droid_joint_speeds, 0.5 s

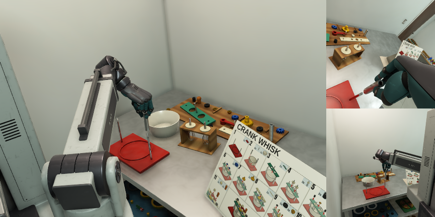R joints -57 102 14 -38 -110 96, 398 330 1099, 1 0 -100, 64 -77 1, 8, tips 15 35 122, 24 59 122, 6 57 123, -8 29 65, -17 31 56. Torso joints 696. Base. Camera -70 -682 1701, 42 78 -47, 84 -53 -11

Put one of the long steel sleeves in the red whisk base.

[-0.02, -0.05, -0.005, 0.01, 0.05, 0.06, 1.00, 0.000, 0.000, 0.000, 0.000, 0.000, 0.000, 0.000, 0.000, 0.000, 0.000, 0.000, 0.000, 0.000, 0.000, 0.000, 0.000, 0.000, 0.000, 0.000]
